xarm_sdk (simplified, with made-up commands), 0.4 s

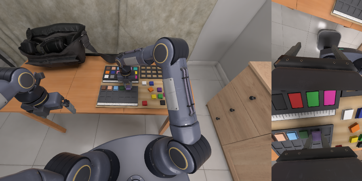R 517 -41 58, -9 -5 -99, -18 -98 7, 29. L 288 278 252, 0 0 -100, 0 -100 0, 110. Base. Camera 42 -11 717, 54 -10 -83, -17 -99 0
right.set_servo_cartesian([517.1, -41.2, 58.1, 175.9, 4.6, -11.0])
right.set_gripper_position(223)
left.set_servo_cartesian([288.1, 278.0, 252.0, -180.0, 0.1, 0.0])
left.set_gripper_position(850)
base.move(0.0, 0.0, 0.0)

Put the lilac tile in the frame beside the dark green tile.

right.set_servo_cartesian([518.8, -39.9, 54.2, 176.1, 4.4, -11.1])
right.set_gripper_position(0)
left.set_servo_cartesian([287.9, 278.0, 252.1, -180.0, 0.1, 0.0])
